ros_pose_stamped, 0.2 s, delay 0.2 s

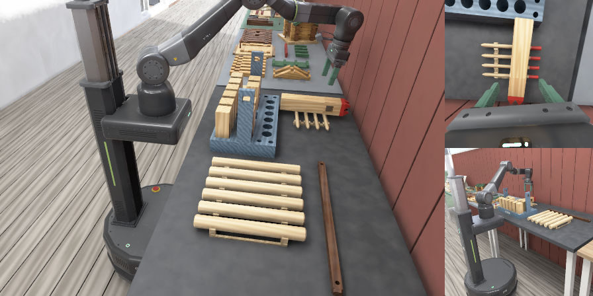R 724 172 992, -15 0 -99, -15 99 2, 84. Base. Camera 487 -1086 1454, -12 82 -56, 99 15 1
pose: {position: {x: 0.7244, y: 0.1715, z: 0.9924}, orientation: {x: 0.076, y: -0.994, z: -0.004, w: 0.077}}
gripper: {position: 0.0845}
base: {forward: 0.0000, left: 0.0000, turn_left: 0.000}

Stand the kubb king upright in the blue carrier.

pose: {position: {x: 0.7241, y: 0.1718, z: 0.9382}, orientation: {x: -0.019, y: -0.996, z: -0.006, w: 0.088}}
base: {forward: -0.0001, left: -0.0001, turn_left: 0.000}
